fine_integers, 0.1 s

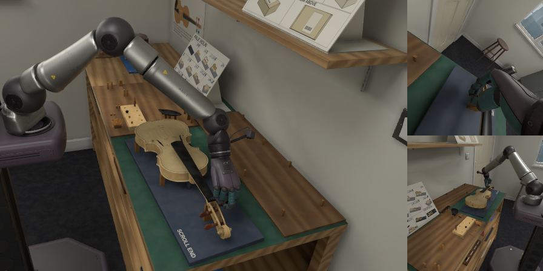R 564 -393 87, -1 2 -100, -4 -100 -2, 2, tips 15 37 123, 24 52 125, 6 57 124, -10 42 56, -22 42 51. Base. Camera 159 -1068 775, 36 78 -52, 92 -37 8
56367,-39278,8692,-31198,635,125,194,1525,3749,12338,2383,5199,12521,641,5688,12373,-1045,4231,5593,-2197,4155,5143,0,0,0

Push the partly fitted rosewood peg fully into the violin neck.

56413,-39158,8701,-31958,184,-153,0,1681,5317,11762,2119,4251,12095,591,5114,12095,-1066,4257,5556,-2123,4066,5232,-1,9,1
